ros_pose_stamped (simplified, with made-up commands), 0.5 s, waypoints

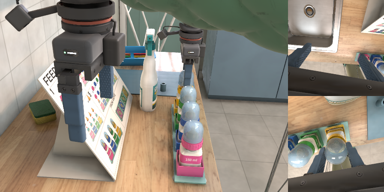R 521 27 1044, 0 0 -100, 14 -99 0, 45. L 633 527 1207, 0 0 -100, 0 -100 0, 110. Base. Camera 492 874 1430, 17 -86 -48, -98 -20 2
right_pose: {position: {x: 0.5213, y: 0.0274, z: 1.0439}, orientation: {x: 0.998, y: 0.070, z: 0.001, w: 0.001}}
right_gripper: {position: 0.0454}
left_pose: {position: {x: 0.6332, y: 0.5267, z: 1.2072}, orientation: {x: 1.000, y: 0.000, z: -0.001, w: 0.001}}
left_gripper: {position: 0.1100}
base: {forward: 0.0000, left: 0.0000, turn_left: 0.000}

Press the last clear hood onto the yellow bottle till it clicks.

right_pose: {position: {x: 0.5213, y: 0.0266, z: 1.0255}, orientation: {x: 0.998, y: 0.069, z: 0.001, w: 0.001}}
right_gripper: {position: 0.0362}
left_pose: {position: {x: 0.6326, y: 0.5264, z: 1.2077}, orientation: {x: 1.000, y: 0.000, z: -0.001, w: 0.001}}
base: {forward: 0.0000, left: -0.0001, turn_left: 0.000}
